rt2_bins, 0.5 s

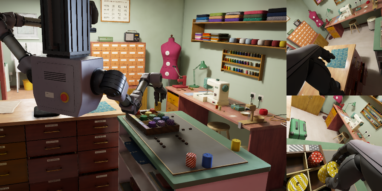R 720 -179 1042, 0 0 -100, 100 6 0, 37, tips 15 20 124, 23 72 125, 5 71 125, -12 42 56, -28 40 51. L 416 414 1378, 0 0 -100, -100 0 0, 96, tips 15 12 123, 26 -105 124, 5 -106 125, -16 -106 122, -40 -102 103. Base. Camera -980 -838 1545, 88 40 -24, 42 -91 3

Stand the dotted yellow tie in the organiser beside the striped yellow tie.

0 127 130 115 131 128 128 197 128 128 128 128 128 128 128 128 128 128 128 128 128 128 128 128 128 128 128 128 128 0 128 128 128 128 128 128 128 128 128 128 128 128 128 128 128 128 128 128
